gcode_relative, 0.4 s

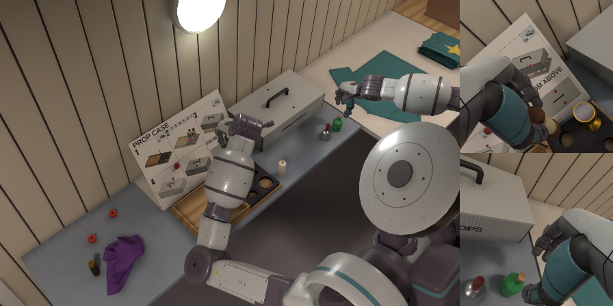R 639 -607 929, 4 -1 -100, 84 -53 4, 53, tips 21 21 154, 30 95 155, 6 94 154. L 765 -76 992, 2 0 -100, -98 18 -2, 28, tips 21 -33 153, 30 -82 154, 5 -81 155. Base. Camera -4 646 2230, 47 -44 -77, -68 -73 0

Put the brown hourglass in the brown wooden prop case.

T1 G91 G1 X0.0 Y0.0 Z0.0 A0.0 B0.0 C0.0 S53.2
T2 G91 G1 X-0.4 Y-0.7 Z-55.9 A0.0 B0.0 C0.0 S13.4
